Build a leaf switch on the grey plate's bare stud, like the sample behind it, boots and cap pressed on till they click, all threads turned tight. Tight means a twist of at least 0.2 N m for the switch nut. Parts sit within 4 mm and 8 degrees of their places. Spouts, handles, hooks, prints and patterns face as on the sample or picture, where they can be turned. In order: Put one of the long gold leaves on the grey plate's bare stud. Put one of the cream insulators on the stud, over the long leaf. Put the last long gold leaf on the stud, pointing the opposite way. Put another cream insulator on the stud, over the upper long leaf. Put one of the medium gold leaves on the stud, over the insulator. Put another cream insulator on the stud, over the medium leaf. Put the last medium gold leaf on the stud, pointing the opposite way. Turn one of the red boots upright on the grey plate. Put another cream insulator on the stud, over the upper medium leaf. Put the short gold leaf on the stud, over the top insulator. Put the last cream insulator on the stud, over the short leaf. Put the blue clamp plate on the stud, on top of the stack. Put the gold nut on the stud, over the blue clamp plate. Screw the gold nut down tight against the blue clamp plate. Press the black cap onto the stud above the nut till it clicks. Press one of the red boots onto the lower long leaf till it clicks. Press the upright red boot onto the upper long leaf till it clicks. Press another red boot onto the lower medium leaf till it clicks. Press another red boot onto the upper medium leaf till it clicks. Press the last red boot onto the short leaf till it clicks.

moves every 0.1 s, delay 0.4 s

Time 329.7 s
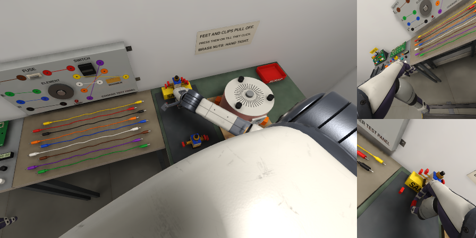C561 R498676367497599510471489595005t515533624i515561625m507544564r490541557l479541552e576624289 L381649235500600500556500417096t515512623i521394624m504394625r487393622l472396602e380546154 E466560

R510487448498500499500e518493468
R509489451e516492470
R507491457498501499500e513492472
R506493466
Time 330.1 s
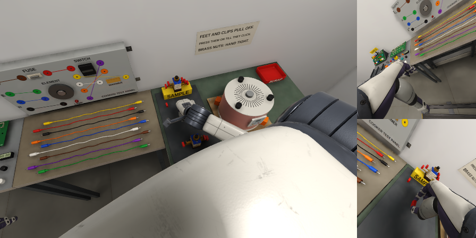C561 R503669342498600508472492596006t515533624i515561625m507545562r490542556l478542551e585623275 L381649236500600500556500417096t515512623i521394624m504394625r487393622l472396602e380546154 E466560

R504497476499500500500
R502500486
hold
hold
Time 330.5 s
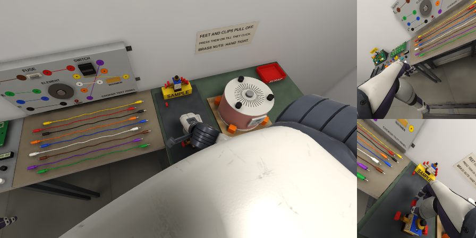C561 R506665325499600506472494596006t515533624i515561625m507545562r490542556l478542551e590619262 L381649236500600500556500417096t515512623i521394624m504394625r487393622l472396602e380546154 E466560

hold
hold
hold
R500502500499500501500
